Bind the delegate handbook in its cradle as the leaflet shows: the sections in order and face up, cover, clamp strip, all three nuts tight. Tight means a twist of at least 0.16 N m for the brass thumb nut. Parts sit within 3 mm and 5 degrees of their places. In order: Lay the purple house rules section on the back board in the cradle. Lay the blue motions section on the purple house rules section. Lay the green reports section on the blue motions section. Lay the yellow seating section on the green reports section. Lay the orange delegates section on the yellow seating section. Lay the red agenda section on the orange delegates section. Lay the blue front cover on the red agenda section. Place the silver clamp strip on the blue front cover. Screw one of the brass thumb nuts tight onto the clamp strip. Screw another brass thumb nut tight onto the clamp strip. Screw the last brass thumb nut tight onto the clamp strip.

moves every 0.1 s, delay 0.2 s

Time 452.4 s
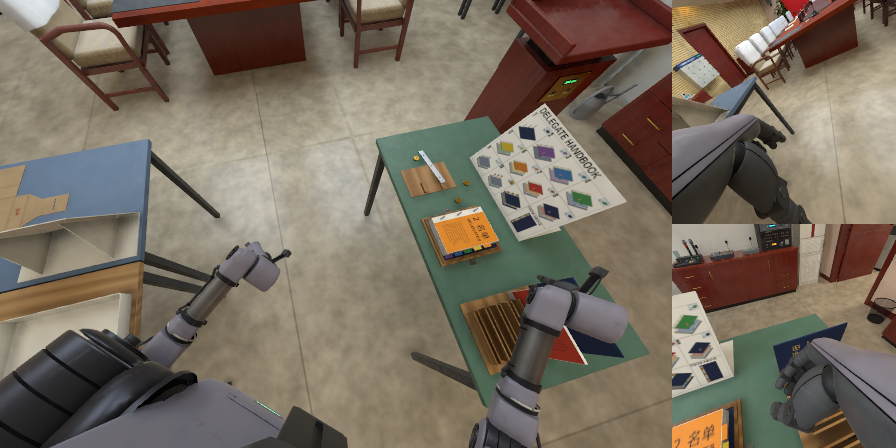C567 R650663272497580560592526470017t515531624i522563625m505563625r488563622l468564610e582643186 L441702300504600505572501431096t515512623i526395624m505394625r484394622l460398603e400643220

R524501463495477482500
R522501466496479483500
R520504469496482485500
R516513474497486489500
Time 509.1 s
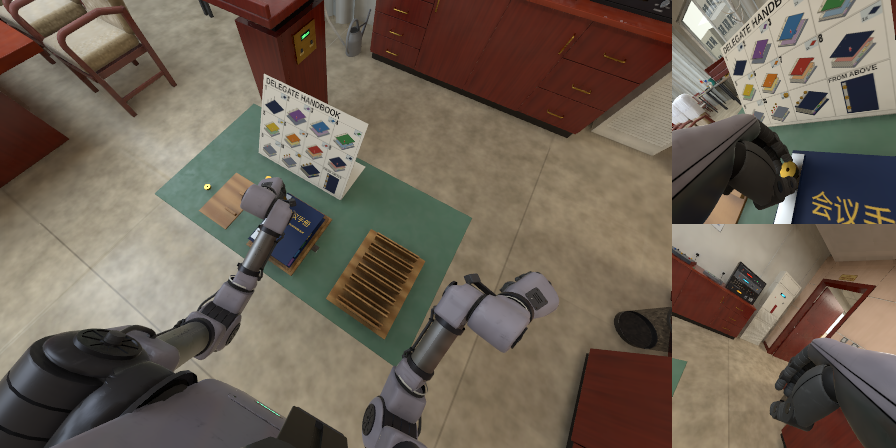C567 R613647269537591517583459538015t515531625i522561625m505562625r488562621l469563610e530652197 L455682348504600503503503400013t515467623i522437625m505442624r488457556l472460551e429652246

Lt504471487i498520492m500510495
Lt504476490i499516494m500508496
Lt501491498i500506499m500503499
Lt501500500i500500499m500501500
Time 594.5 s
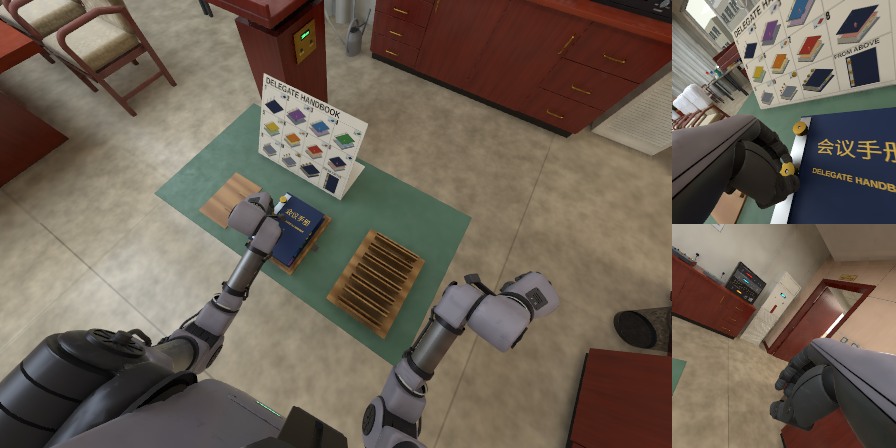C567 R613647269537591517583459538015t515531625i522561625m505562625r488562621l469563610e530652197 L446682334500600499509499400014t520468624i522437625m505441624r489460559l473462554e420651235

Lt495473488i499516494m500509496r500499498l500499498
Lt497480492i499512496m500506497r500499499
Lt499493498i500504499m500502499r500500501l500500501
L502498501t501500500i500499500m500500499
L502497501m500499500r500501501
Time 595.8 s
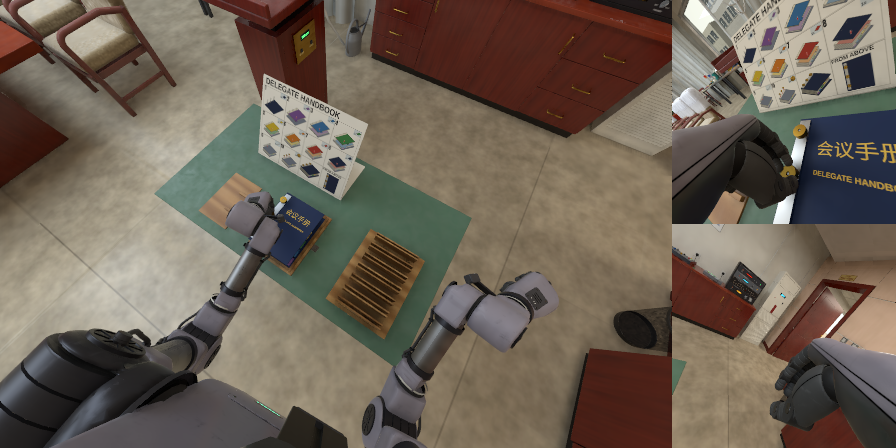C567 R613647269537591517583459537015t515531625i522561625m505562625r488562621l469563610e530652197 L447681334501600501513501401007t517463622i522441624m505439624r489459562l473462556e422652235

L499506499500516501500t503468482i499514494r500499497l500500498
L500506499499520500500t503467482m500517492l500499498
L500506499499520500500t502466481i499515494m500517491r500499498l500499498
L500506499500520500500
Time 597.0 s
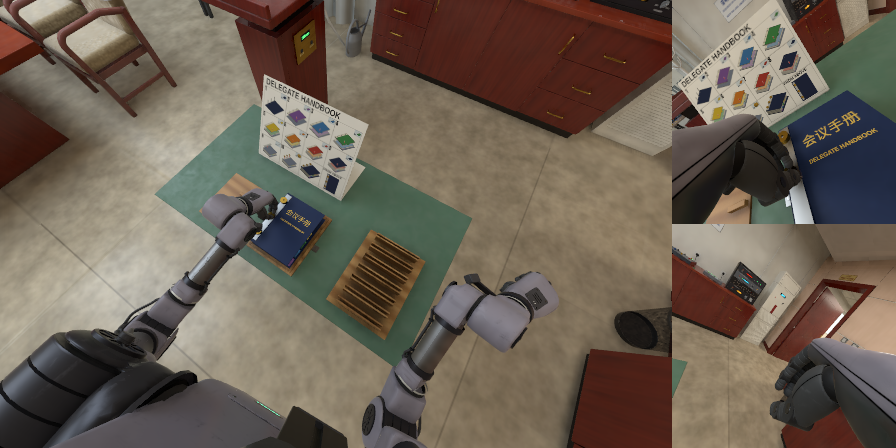C567 R613647269537591517583459537015t515531625i522561625m505562625r488562621l469563610e530652197 L446681334501600500458501409006t523463622i521442623m505441624r488457556l472460551e399643240

hold
L500504498t498472487m500512494
L500502498t497481492i500505498m500507496r500501502l500501502
L501504498t495500500i500496501m500497500r500502506l501502505
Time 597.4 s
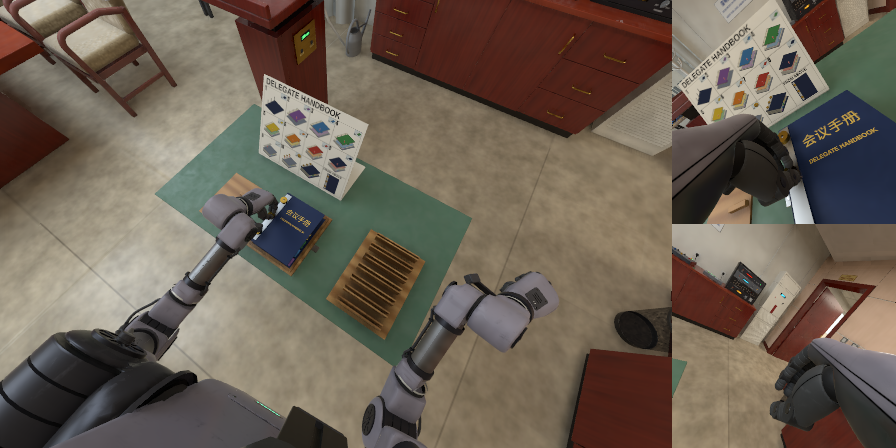C567 R613647269537591517583459537015t515531625i522561625m505562625r488562621l469563610e530652197 L446681334500600501458501409006t523463622i521442623m505441624r488457556l472460551e399643240

L501506498t494505502i500496502m500497501r500501507l500501506
Lt493510502i501493503m500495502r500501506l500501505
L499507499t493505502i500495502m500499502r500501505l500501504
Lt495504501m500504500
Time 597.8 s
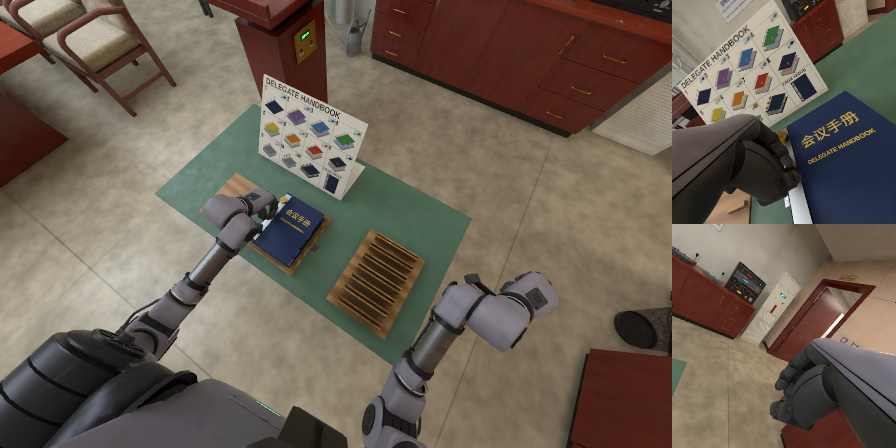C567 R613647269537591517583459537015t515531625i522561625m505562625r488562621l469563610e530652197 L447681334501600501457501410010t520463623i522439625m505438624r489459562l473462557e399643239

Lt496503501i500502499m500501499
Lt498488496i499510497m500507496r500500499l500500499
Lt500473488i499517494m500514493r500500497l500500497
Lt502463480i498520492m500519491
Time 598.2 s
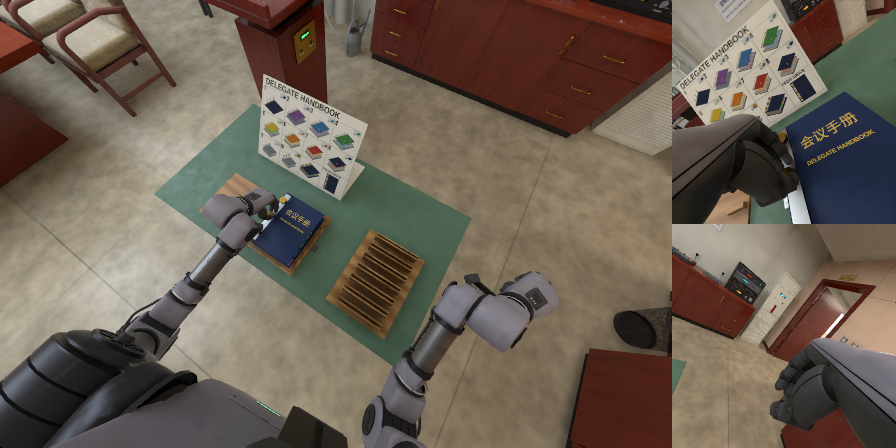C567 R613647269537591517583459537015t515531625i522561625m505562625r488562621l469563610e530652197 L447681334501600500457501410012t519464623i522437625m505438625r489460566l473463560e400643240

L497507500500502500500m500519490r500500497l500500497
L497507500500508500500r500500497
L497507500500515501500t501465480i499515493m500518490r500500497l500500498
L497507499500520501500t500468483i499513494m500516491r500500497l500500498
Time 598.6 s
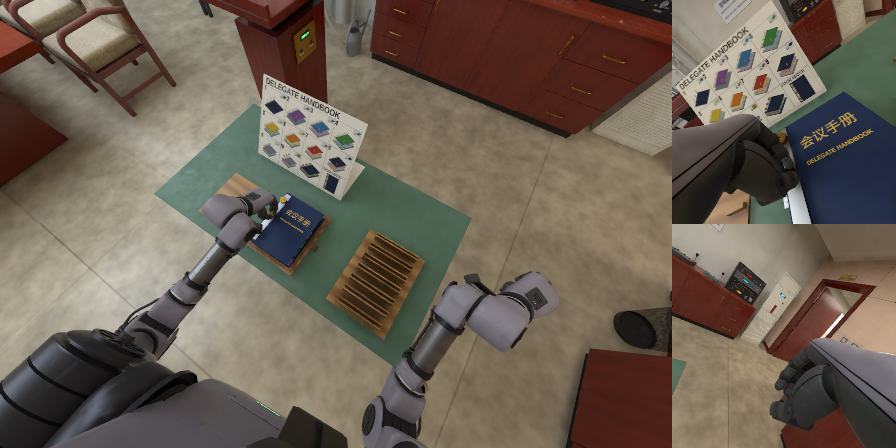C567 R613647269537591517583459538015t515531625i522561625m505562625r488562621l469563610e530652197 L447681334501600500455501411007t520463623i521443624m505439625r489460562l473463556e399643240

L498507499500520501500t499471485i499511495m500514492r500499497l500499498
L498507499500513501500t497474488i499510496m500512494r500499497l500499498
Lt496476489i499510497l500499498
L499507498499502500500r500499498
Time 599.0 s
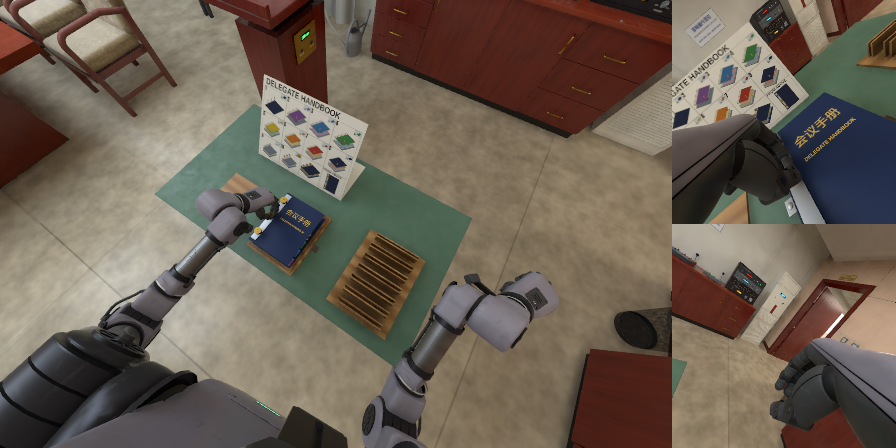C567 R613647269537591517583459537015t515531625i522561625m505562625r488562621l469563610e530652197 L447681334501600501435501424006t524463623i521443623m505440624r488459558l473462553e392638244

Lt495477490i499509497m500511495l500499499
Lt495478490m500510495r500499499
L499506498t497479491i499508497r500499500
L499502498t496486495i500503499m500505497r500500502l500500501
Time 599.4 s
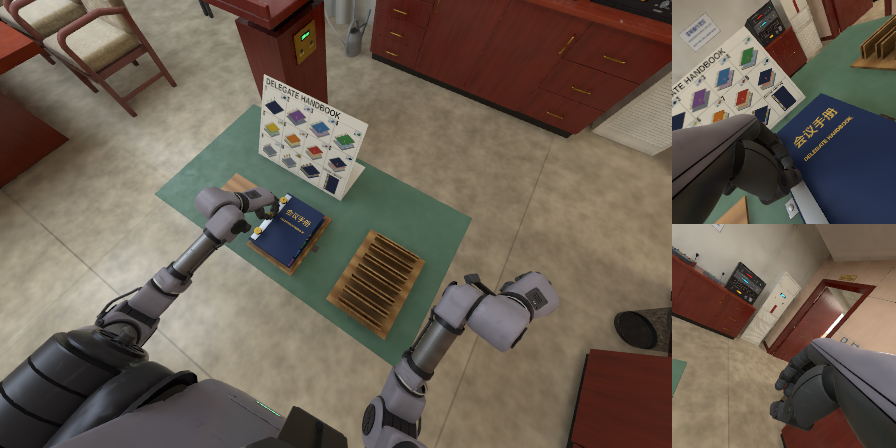C567 R613647269537591517583459537015t515531625i522561625m505562625r488562621l469563610e530652197 L447681334501600500433501426006t524463623i521443624m505441625r488458556l472461552e391637245

L499497498t494502500i501493501m500495500r500501505l500501505
L499496498t493514502i501486502m500489501r500501505l500502507
L499497500500499501500t492517502i501486502m500489501r500501506
L499500501500490500500t495513501i501492501r500501505l500501503
L501502500500480500500t497505500m500498500r500501504
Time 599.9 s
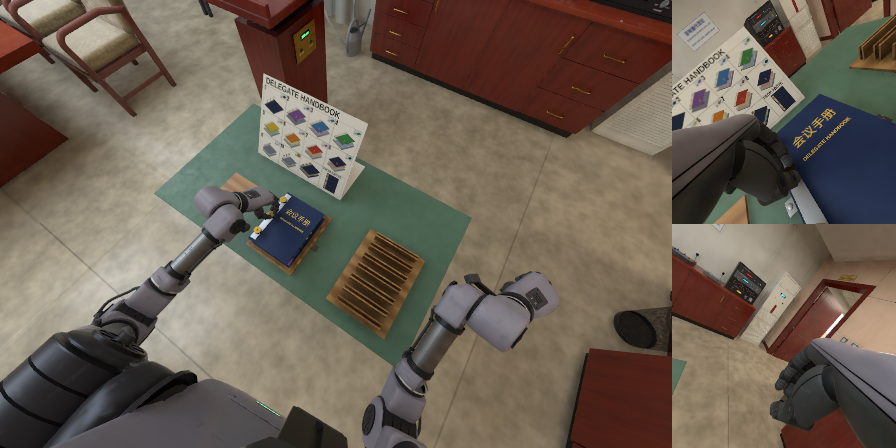C567 R613647269537591517583459538015t515531625i522561625m505562625r488562621l469563610e530652197 L447680333501600500433500426015t520466623i522436625m505435625r488459560l473462556e389636246

L501505499500475500500l500500501
L501506500500476500500
L500506501500484501500
L500504500
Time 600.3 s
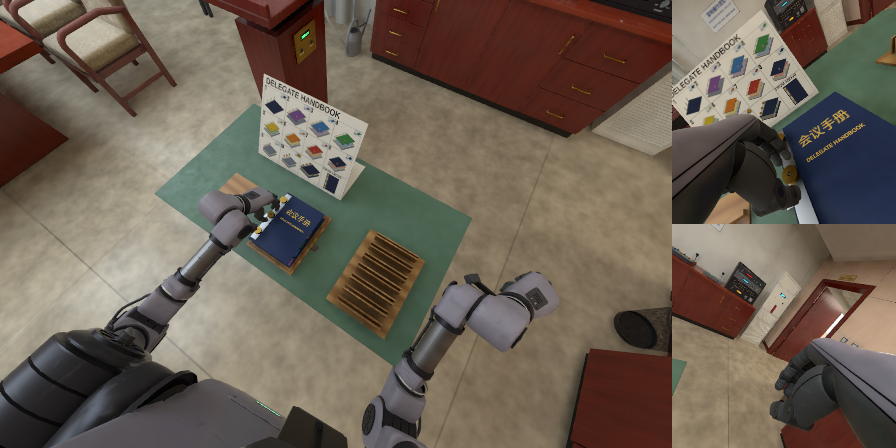C567 R613647269537591517583459538015t515531625i522561625m505562625r488562621l469563610e530652197 L447680333501600500452500412035t515478624i523428626m505428626r489460566l473463559e396641241

L499503500
hold
hold
hold
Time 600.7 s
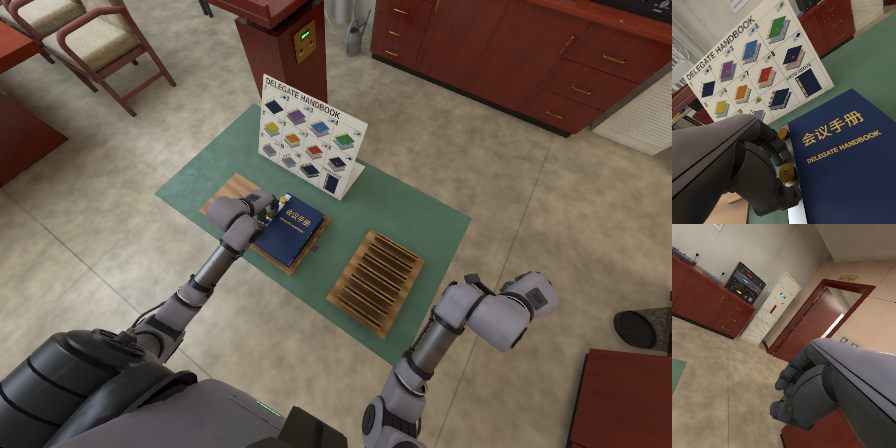C567 R613647269537591517583459538015t515531625i522561625m505562625r488562621l469563610e530652197 L446682334500600500464500407035t515478624i523428626m505429625r489460566l473463559e402645238

Lt500496500i500505500m500504500
Lt500492500i499508500m500507500
Lt500490500i499511500m500510500
Lt500490500i499507500m500506500
Lt500496500i500502500m500506500
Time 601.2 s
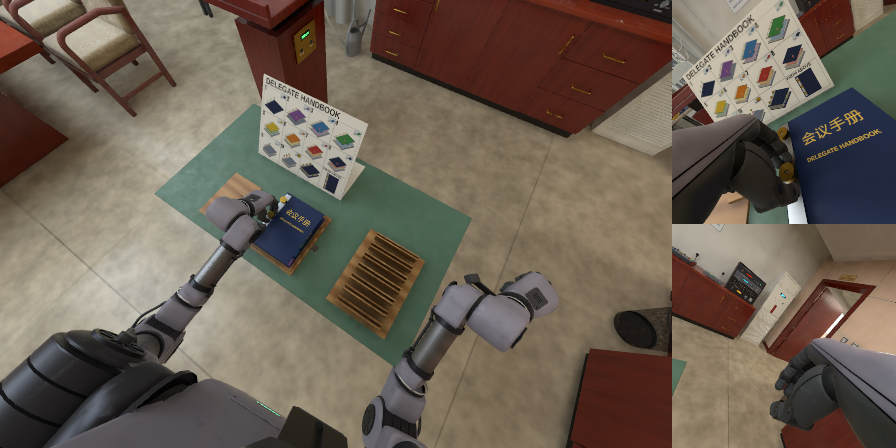C567 R613647269537591517583459538015t515531625i522561625m505562625r488562621l469563610e530652197 L446682334500600500464500407024t515473625i522434626m505434626r489460566l473463559e402645238

Lt501492497i499507498m500504498
L500501500t503476490i499515494m500512494r500500498l500500498
Lt505463482i498522491m500518490r500500497
L500500500500504500500t505460480i498523490m500519490r500500497l500500497
L500500500500512500500t505460479m500519490r500500497
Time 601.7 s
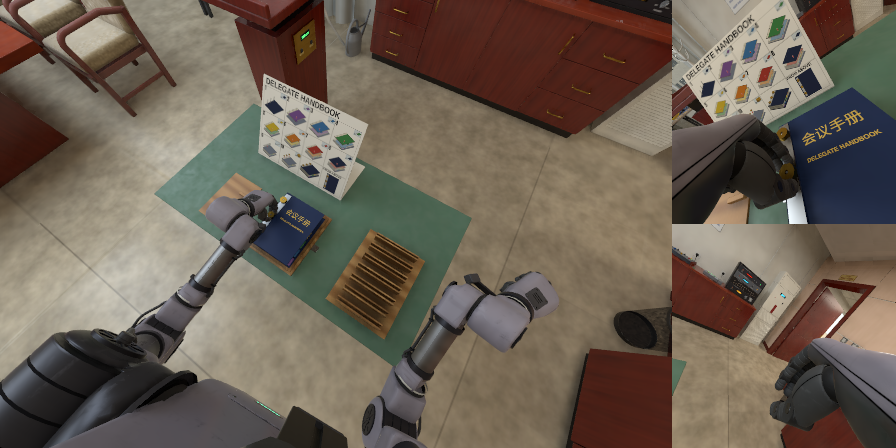C567 R613647269537591517583459538015t515531625i522561625m505562625r488562621l469563610e530652197 L446682334500600500464500407017t515470624i522438626m505438625r489460565l473463559e402645238

L500500500500518500500i498523490r500500497l500500498
L500500500500520500500r500500497l500500498
L501500499500516499500t506464482i498522491m500516492r500499497l500500498
Lt506465483m500515493r500499497l500499498
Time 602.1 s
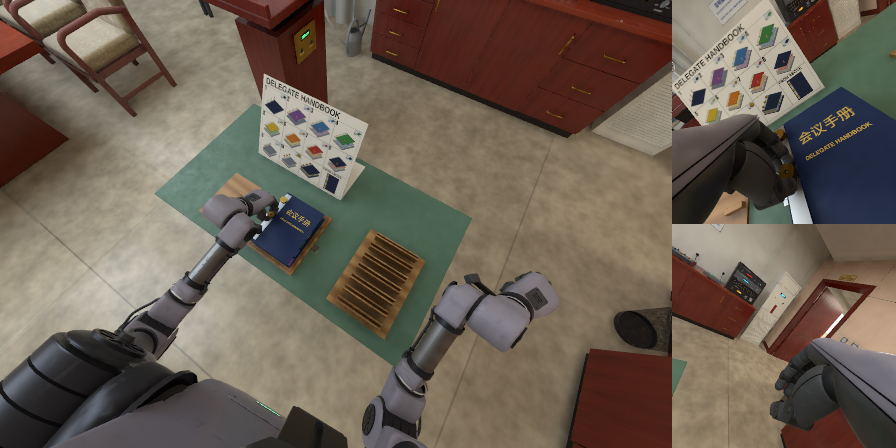C567 R613647269537591517583459538015t515531625i522561625m505562625r488562621l469563610e530652197 L446683334500600500451500413015t514468624i522438626m505440625r489460561l473463556e398642240

Lm500514493l500499498
L502500499500501500500t503467484i498522491m500513493r500499498l500499498
Lt503468485l500499498
Lt503469486i498521492m500512494r500499499
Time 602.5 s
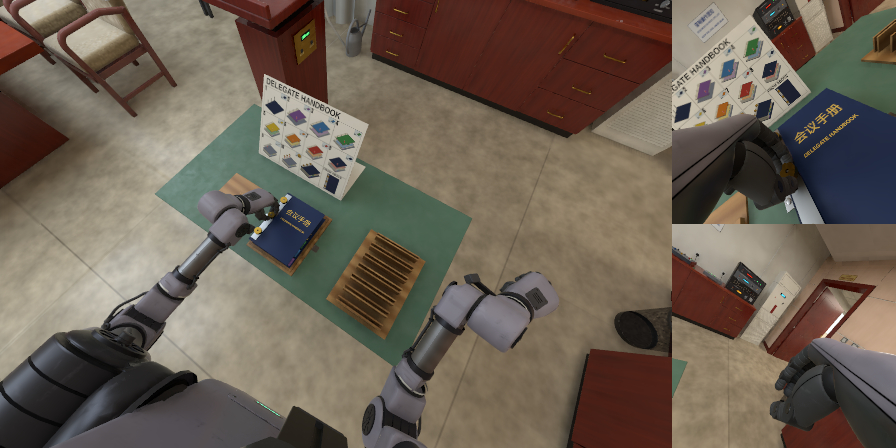C567 R613647269537591517583459538015t515531625i522561625m505562625r488562621l469563610e530652197 L446682334500600500440500420014t516468624i522437626m505441624r488459558l473462553e393639243

L502500499500504500500
L502500498500512500500m500511494r500499499l500499499
L502500498500518500500
L502500498499520499500t501470487m500511495
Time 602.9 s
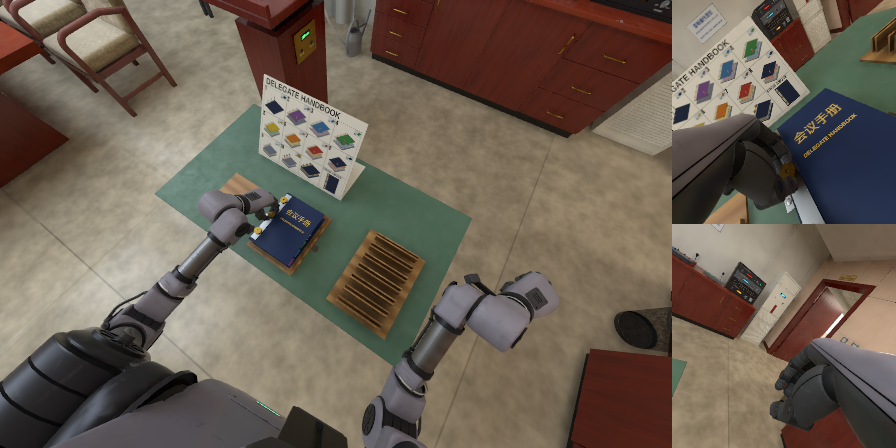C567 R613647269537591517583459537015t515531625i522561625m505562625r488562621l469563610e530652197 L446683334500600500438500422015t516468624i522437626m505441624r488458556l472461551e393639243

L502500498499516499500
L502499498499509500500t499468486i498522491m500511495
hold
L502500498
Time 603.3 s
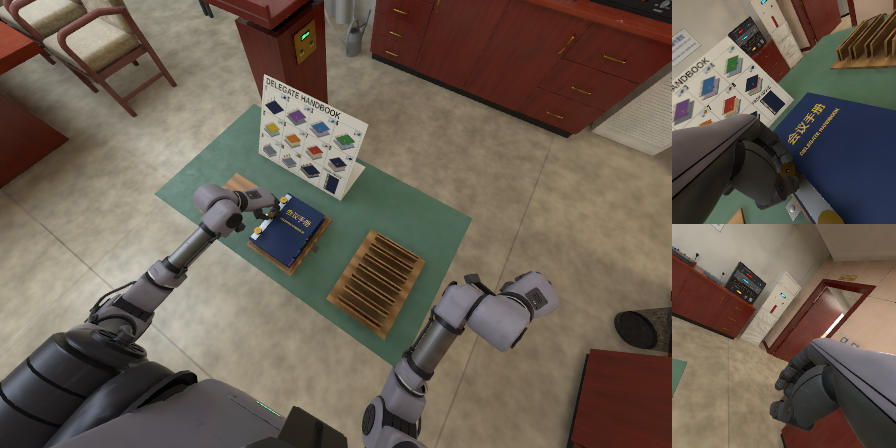C567 R613647269537591517583459537015t515531625i522561625m505562625r488562621l469563610e530652197 L446682334500600500421500439014t518468624i522437626m505441624r488457555l472460551e388634248

L502500498500501499500
Lt498469486
hold
hold
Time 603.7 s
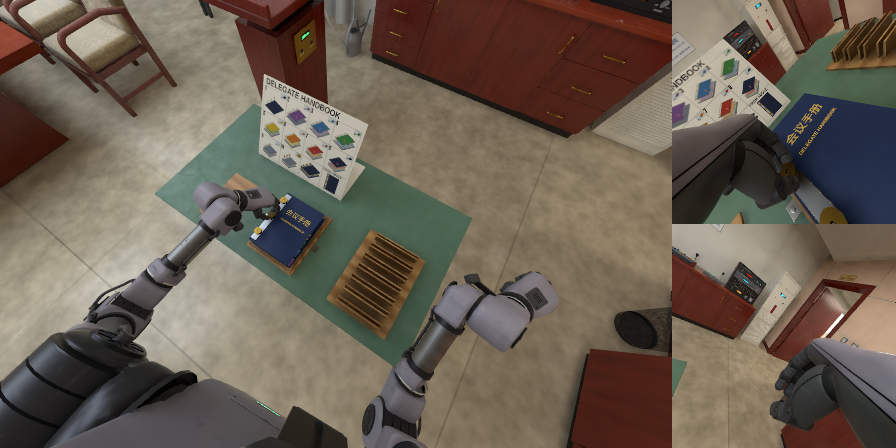C567 R613647269537591517583459537015t515531625i522561625m505562625r488562621l469563610e530652197 L446682334500600500419500441014t518468624i522437626m505441624r488457555l472460551e388634249

L502500498500509500500
L502500498500517500500t497469486m500510495
L502500498499520500500
L502500498499520500500
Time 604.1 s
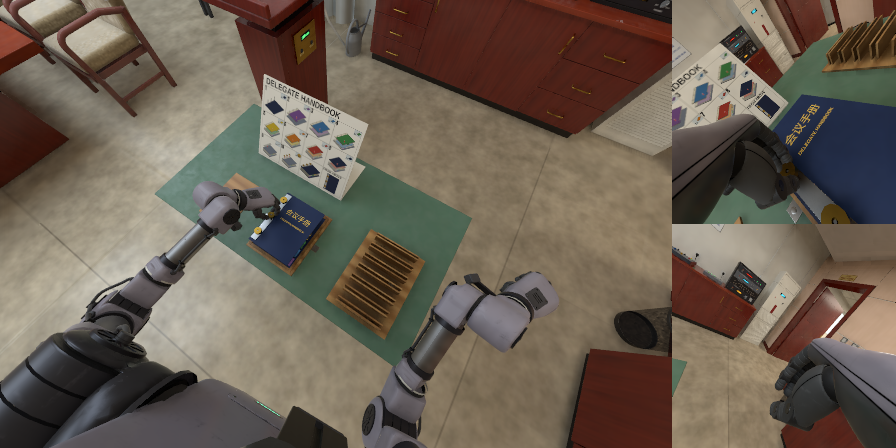C567 R613647269537591517583459537015t515531625i522561625m505562625r488562621l469563610e530652197 L446682334500600501415500447014t518468624i522437626m505441624r488457555l472460551e387633250

L502500498500513500500
L502500497500506500500t495469485
hold
hold
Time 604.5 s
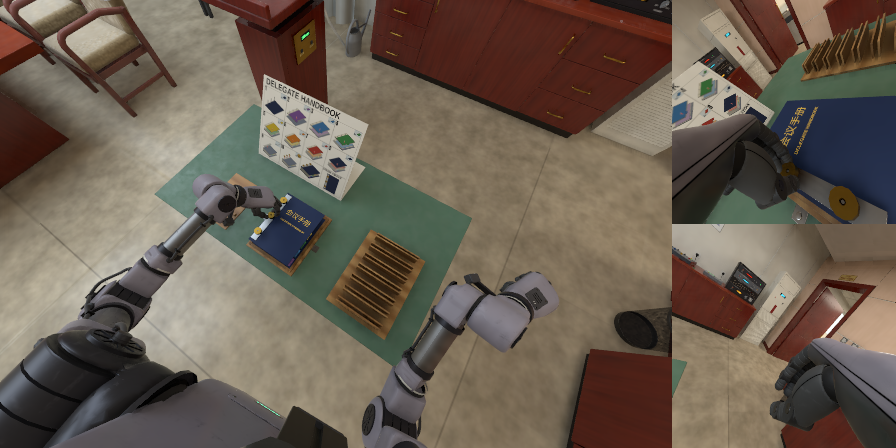C567 R613647269537591517583459537015t515531625i522561625m505562625r488562621l469563610e530652197 L446682334500600501406500466014t518468624i522437626m505441624r488457555l472460551e387632255

Lt498483495i499511497m500505498
L502499498t501500500i500500501m500501500
Li500499500m500499500
Lt501500500
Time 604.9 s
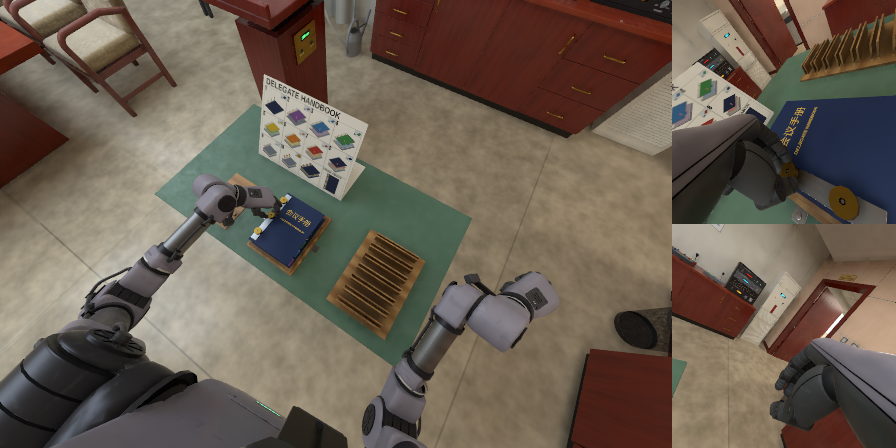C567 R613647269537591517583459537015t515531625i522561625m505562625r488562621l469563610e530652197 L446682334500600500406500466015t517469624i522436626m505441624r488457555l472460551e387632255

Li500499499m500499499
Lt500500499m500499500
Lt500503499i500496500m500495500r500500501
Lt498507499i501493500m500490500r500502505l500501504
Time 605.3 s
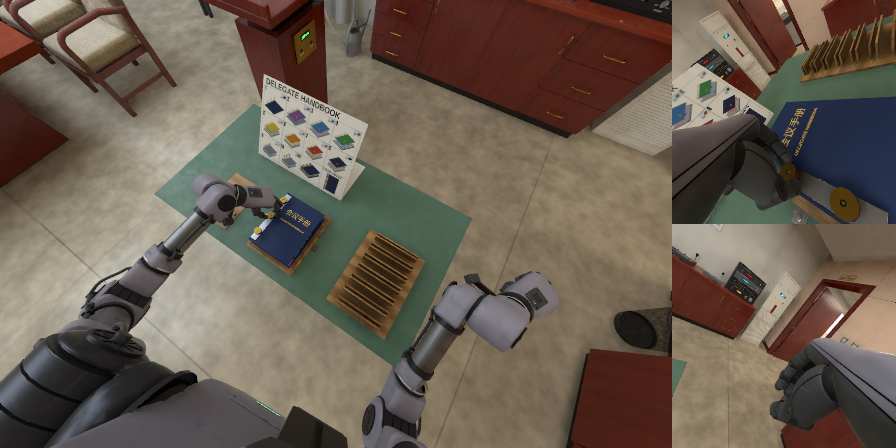C567 R613647269537591517583459537015t515531625i522561625m505562625r488562621l469563610e530652197 L446682334500600500406500467020t518472625i522435626m505438625r488457555l472460551e387632255

Lt498509500i501493500m500487500r500501505
Lt498506500m500493500r500501505l500501504
Lt499502501r500501505l500501504
Lr500501505l500501504
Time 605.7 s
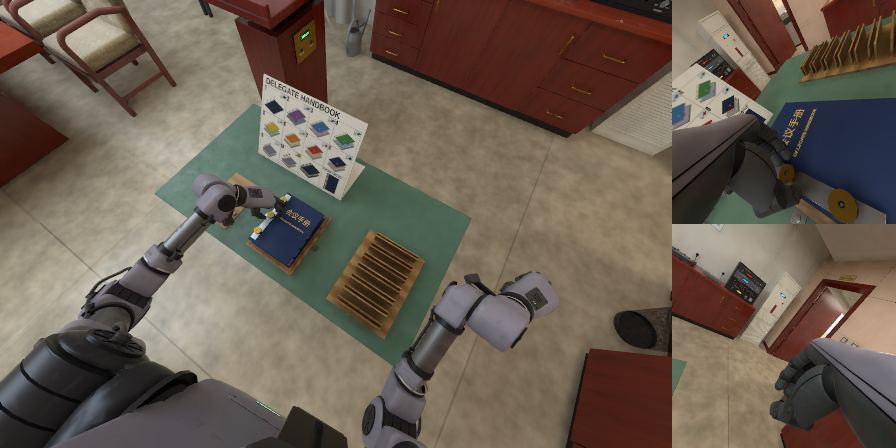C567 R613647269537591517583459538015t515531625i522561625m505562625r488562621l469563610e530652197 L446682334500600500406500467037t516479624i523428626m505427625r488458560l473461554e387632255

Ll500501504
L500499500
L500494500
L500487500
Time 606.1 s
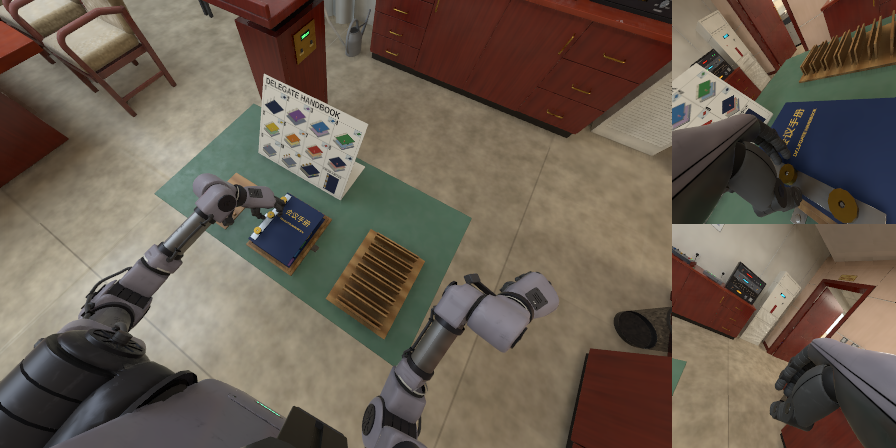C567 R613647269537591517583459538015t515531625i522561625m505562625r488562621l469563610e530652197 L446682334500600500406500467038t516480625i523427626m505426625r489459565l473462559e387632255

L499483500500497499500t499503500i500497500m500497501
L497482501500492499500t499506500i501494500m500494501
L495484502501486499500t500509500i501491500m500491501
L495486503502479498500t500510500i501491500m500491500
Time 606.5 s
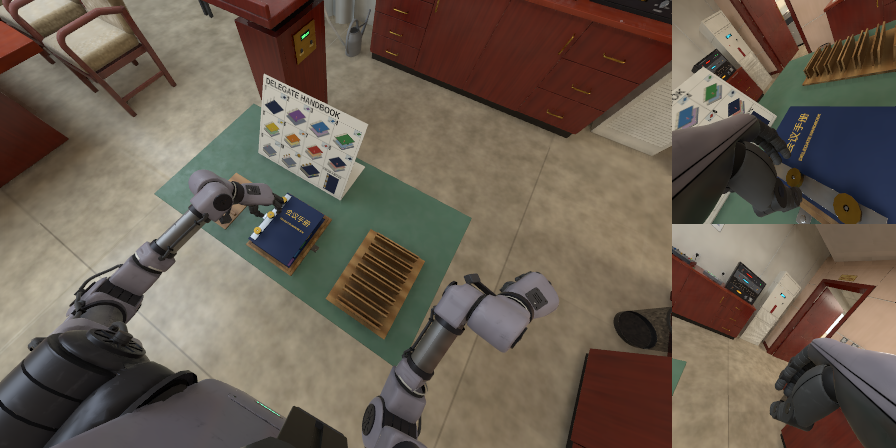C567 R613647269537591517583459538015t515531625i522561625m505562625r488562621l469563610e530652197 L446677334501600500407501464041t515481625i523425626m505425625r489459566l473462560e384629256

L494487503502474497500t500507500
L493487503502471496500
L493486504502470497500
L493485505502469497500
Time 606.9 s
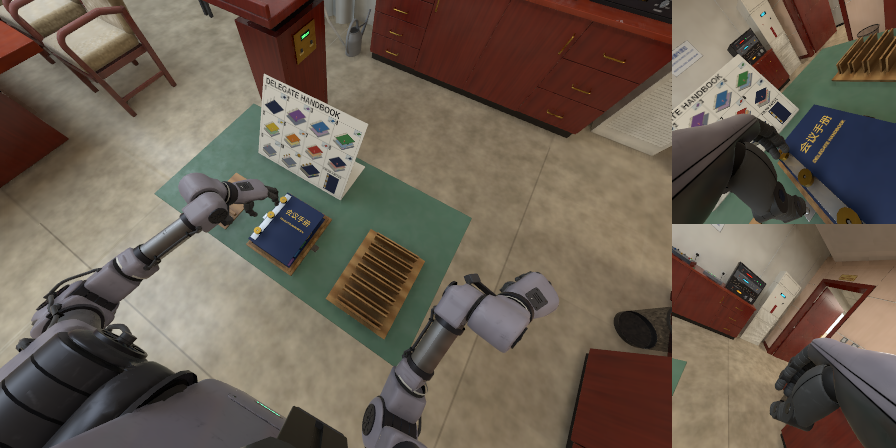C567 R613647269537591517583459538015t515531625i522561625m505562625r488562621l469563610e530652197 L444671335503600503422504437061t515491625i524415626m505415626r489459566l473462560e377622253

L493485505503469497500
L492486504503469497500
L492486504502469497500
L493486504502469497500
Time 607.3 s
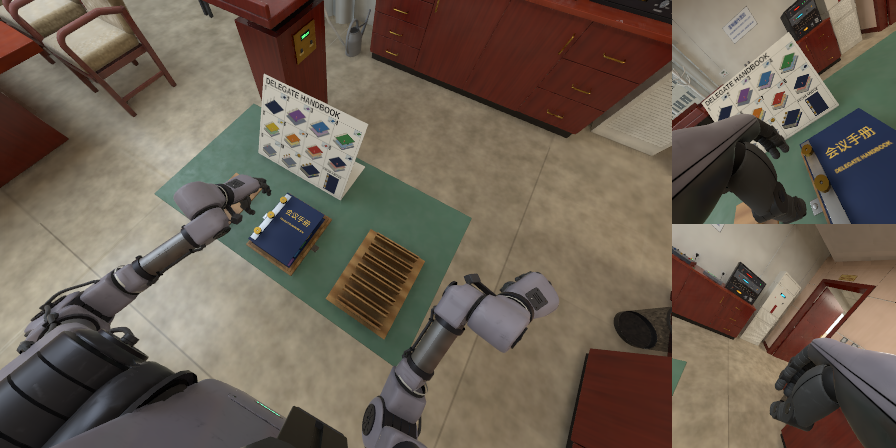C567 R613647269537591517583459538015t515531625i522561625m505562625r488562621l469563610e530652197 L441664337506600508457510410062t515492625i524415626m505415626r489459566l473462560e376623248

L493486505502469497500
L493486504502468497500
L493486504502468498500
L493486504502470498500
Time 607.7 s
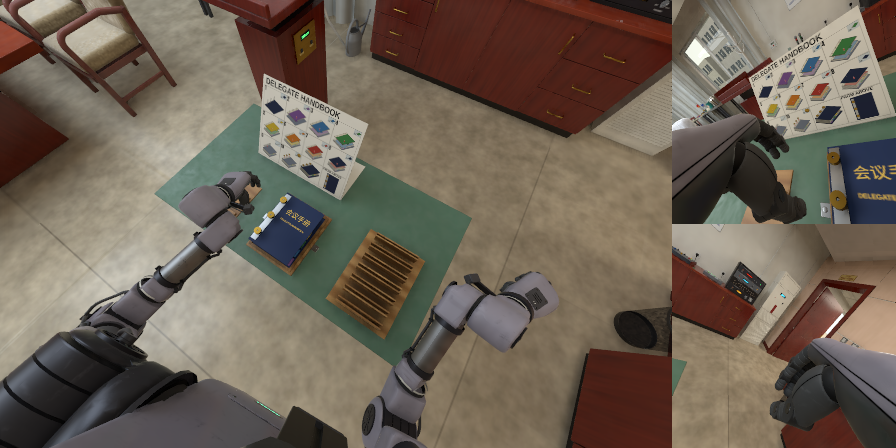C567 R613647269537591517583459538015t515531625i522561625m505562625r488562621l469563610e530652197 L438658339506599514501514401062t515492625i524415626m505415626r489459566l473462560e386634244

L494488504502472498500
L495490503501476498500
L497492502500481499500
L498495502500487499500
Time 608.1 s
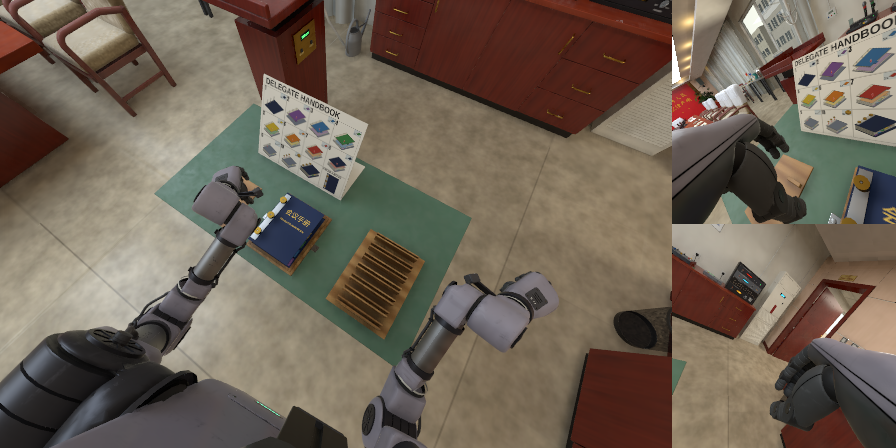C567 R613647269537591517583459537015t515531625i522561625m505562625r488562621l469563610e530652197 L435653341503598520541516410062t515492625i524415626m505415626r489459566l473462560e405645244

L498497501500492500500
L499499500
hold
hold
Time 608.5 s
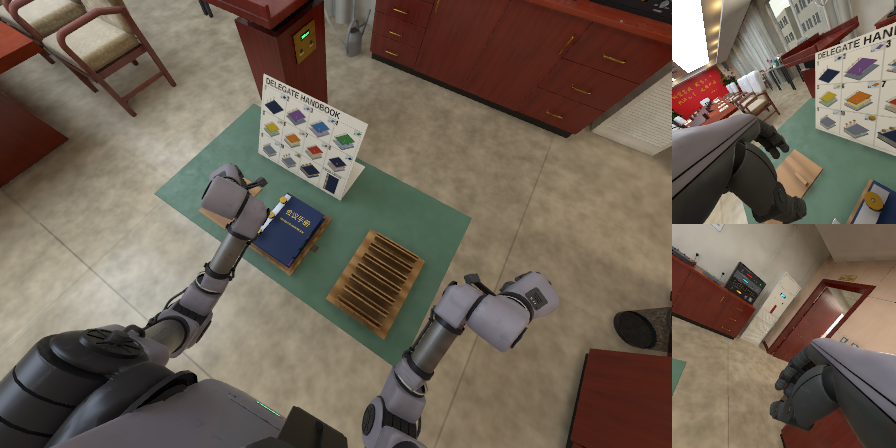C567 R613647269537591517583459537015t515531625i522561625m505562625r488562621l469563610e530652197 L434650341501598521555516418062t515492625i524415626m505415626r489459566l473462560e415649247

hold
hold
hold
hold
